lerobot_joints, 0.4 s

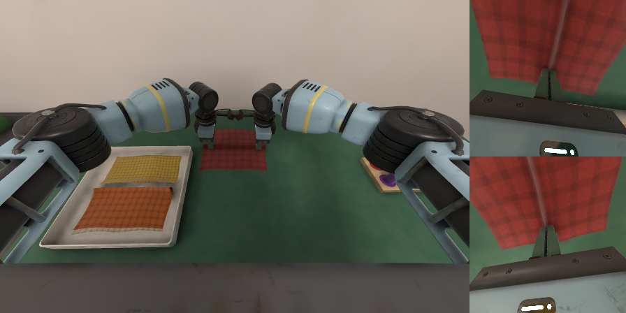R joints 112 15 -95 64 87 -80 -39, 616 -95 15, 1 1 -100, 100 -2 1, 2. L joints 112 13 -96 61 88 -81 -43, 620 95 15, -1 0 -100, -100 2 1, 2. Torso joints 385. Base. Head 0 52. Camera 198 0 480, 62 0 -79, 0 -100 0
{"right_j1.pos": 111.8, "right_j2.pos": 14.8, "right_j3.pos": -95.2, "right_j4.pos": 64.0, "right_j5.pos": 86.8, "right_j6.pos": -80.2, "right_j7.pos": -39.0, "right_grip.pos": 2, "left_j1.pos": 112.0, "left_j2.pos": 13.2, "left_j3.pos": -95.5, "left_j4.pos": 60.6, "left_j5.pos": 88.1, "left_j6.pos": -81.2, "left_j7.pos": -43.5, "left_grip.pos": 2, "t1.pos": 384.7, "forward.pos": 0.0, "left.pos": 0.0, "turn_left.pos": 0.0, "pan.pos": 0.0, "tilt.pos": 51.9}

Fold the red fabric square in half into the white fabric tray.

{"right_j1.pos": 114.1, "right_j2.pos": 15.7, "right_j3.pos": -93.6, "right_j4.pos": 65.9, "right_j5.pos": 87.7, "right_j6.pos": -83.1, "right_j7.pos": -38.3, "right_grip.pos": 0, "left_j1.pos": 114.2, "left_j2.pos": 13.8, "left_j3.pos": -94.0, "left_j4.pos": 61.9, "left_j5.pos": 88.9, "left_j6.pos": -84.0, "left_j7.pos": -42.9, "left_grip.pos": 2, "t1.pos": 384.9, "forward.pos": 0.0, "left.pos": 0.0, "turn_left.pos": 0.0, "pan.pos": 0.1, "tilt.pos": 51.9}
